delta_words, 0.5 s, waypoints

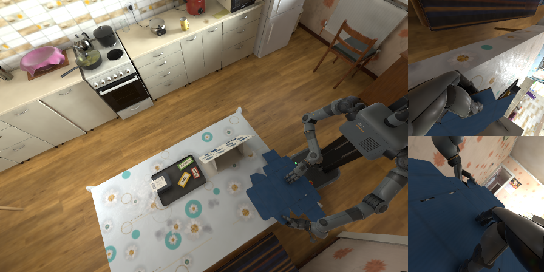R 585 1383 310, -32 93 -17, -71 -36 -61, 96, tips 17 -10 122, 29 106 123, 6 107 125, -18 107 121. L 432 1310 33, -81 -25 52, 35 -93 10, 4, tips 17 -38 124, 24 -58 125, 6 -58 124, -13 -55 122. Base. Camera 1403, -6 89 44, 100 7 0

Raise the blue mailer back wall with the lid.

R left 2 down 3 near 1 tipaway 2 tipright 3t501502501i500499500m500500499r500500500 L right 4 up 9 away 5 tipnear 3 tipleft 5 close 3t501488497i500506499m500505500r500500499 B500500500
